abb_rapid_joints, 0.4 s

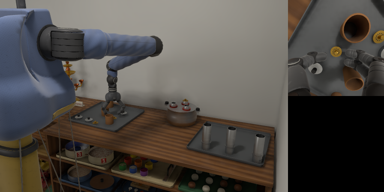R joints 84 18 -113 91 -66 -7 37, 736 -7 40, 0 0 -100, -60 80 -1, 48, tips 0 -36 159, 15 34 160, -15 34 160. Torso joints 825. Base. Camera -837 -1066 823, 84 43 -32, 46 -89 -1
MoveAbsJ [84.0,17.8,-112.5,91.4,-66.0,-6.9,36.8], vmax, fine, tool0;
g_MoveTo 47.8;
Set_thumb [0.0,-36.0,158.5];
Set_index [15.2,34.3,160.2];
Set_middle [-15.2,34.4,160.3];
Set_torso [824.8];
Set_base [0.0,0.0,0.0];

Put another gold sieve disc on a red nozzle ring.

MoveAbsJ [83.2,17.8,-112.7,90.7,-65.2,-7.6,36.2], vmax, fine, tool0;
g_MoveTo 47.9;
Set_thumb [0.0,-36.1,159.4];
Set_index [15.2,34.4,160.1];
Set_middle [-15.2,34.4,160.2];
